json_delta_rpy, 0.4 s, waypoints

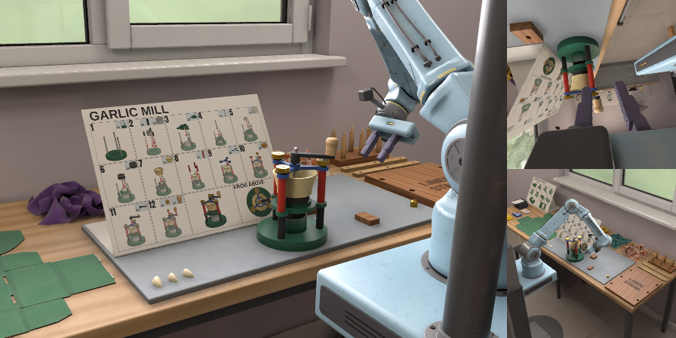R 464 -144 938, -12 72 -69, -98 -19 -2, 31. Base. Camera -412 693 1252, 81 -50 -29, -52 -85 1

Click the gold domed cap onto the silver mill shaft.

{"arm": {"position": {"x": 12.8, "y": -91.5, "z": -49.9}, "rotation": {"roll": -22.4, "pitch": -3.6, "yaw": 21.4}}, "base": {"forward": 0.0, "left": 0.1, "turn_left": 0.0}}
